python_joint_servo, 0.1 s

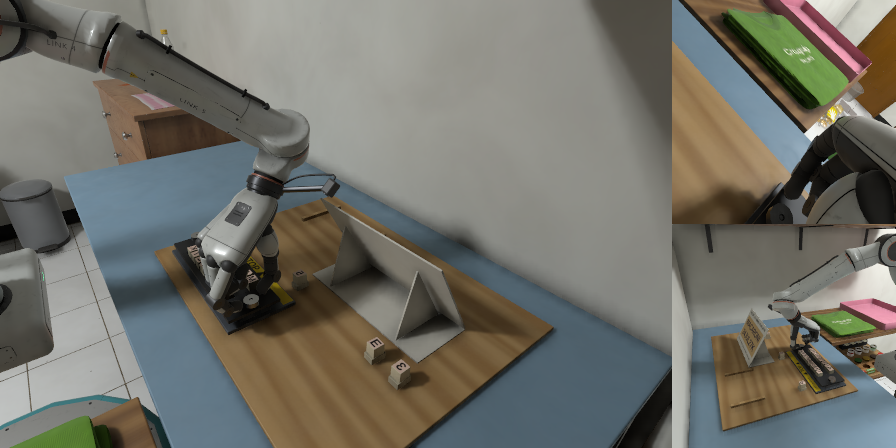R joints 21 32 90 -56 106 114, 490 -275 41, 0 0 -100, -95 -31 0, 21, tips 24 37 155, 24 96 156, 9 62 105, -14 58 94, -31 56 85. Torso joints 424. Base. Camera 295 -808 511, 51 71 -49, 82 -58 0
arm.servo_j([0.370, 0.566, 1.578, -0.977, 1.851, 1.992])
arm.gripper.move(0.021)
arm.move_thumb(0.024, 0.037, 0.155)
arm.move_index(0.024, 0.096, 0.156)
arm.move_middle(0.009, 0.062, 0.105)
arm.move_ring(-0.014, 0.058, 0.094)
arm.move_little(-0.031, 0.056, 0.085)
torso.move(0.424)
base.move(0.000, 0.000, 0.000)

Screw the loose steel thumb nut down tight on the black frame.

arm.servo_j([0.370, 0.565, 1.579, -0.977, 1.852, 1.992])
arm.gripper.move(0.014)
arm.move_thumb(0.024, 0.042, 0.155)
arm.move_index(0.024, 0.091, 0.156)
arm.move_middle(0.009, 0.062, 0.106)
arm.move_little(-0.030, 0.056, 0.084)
